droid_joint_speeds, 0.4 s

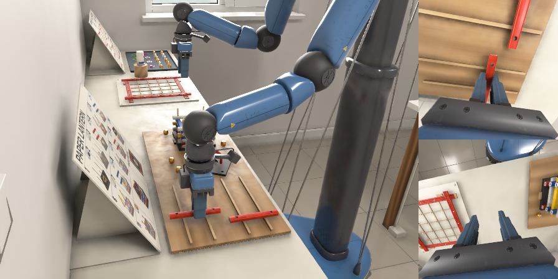R joints 19 7 104 0 -111 -19, 451 -343 169, 1 0 -100, 0 100 0, 45. L joints 14 23 59 0 -81 -15, 547 334 40, 0 1 -100, 2 100 1, 15. Torso joints 805. Base. Camera 721 1027 611, -24 -85 -47, -97 25 3

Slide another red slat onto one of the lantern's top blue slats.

[0.00, 0.00, 0.00, 0.00, 0.00, 0.00, 0.52, -0.13, -0.14, 0.54, 0.00, -0.39, -0.48, 0.90, 0.000, 0.000, 0.000, 0.000]
